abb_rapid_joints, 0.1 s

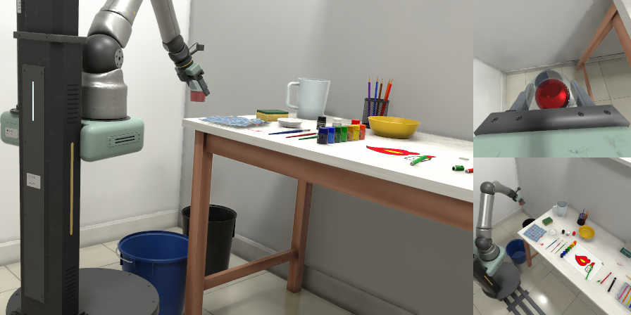R joints -14 37 1 97 -59 26 -93, 690 85 796, 56 -24 -79, -39 -92 0, 70. Torso joints 371. Base. Camera -1024 -971 974, 87 45 -21, 47 -88 8
MoveAbsJ [-14.2,37.3,0.6,97.4,-59.1,25.9,-92.7], vmax, fine, tool0;
g_MoveTo 69.9;
Set_torso [370.6];
Set_base [0.0,0.0,0.0];

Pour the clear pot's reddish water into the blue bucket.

MoveAbsJ [-13.8,36.7,1.3,97.3,-58.6,26.5,-93.4], vmax, fine, tool0;
g_MoveTo 67.0;
Set_torso [345.7];
Set_base [-0.1,-0.2,0.0];
